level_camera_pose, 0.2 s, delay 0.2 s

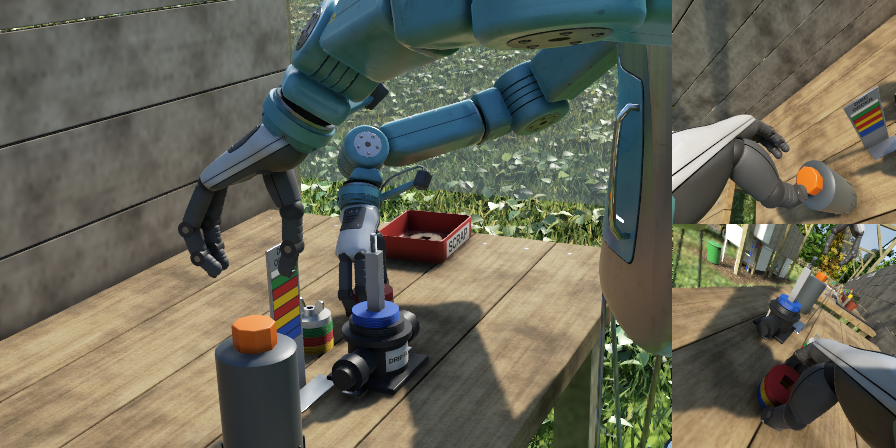R 28 493 1212, 17 98 -11, -41 -3 -91, 50, tips 15 15 124, 21 80 125, 4 80 125. L -93 285 819, 0 100 0, 95 0 -30, 52, tips 15 -13 124, 21 -80 126, 4 -80 125. Base. Camera 509, -1 30 96, 100 5 0
R507623553517598489459497409050t500500500i500500500m500500500 L477571455500600500595500470052t500500500i500500500m500500500 B500500500

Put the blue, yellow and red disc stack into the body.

R507618553518598489459498409035t500508499i499494500m500495500
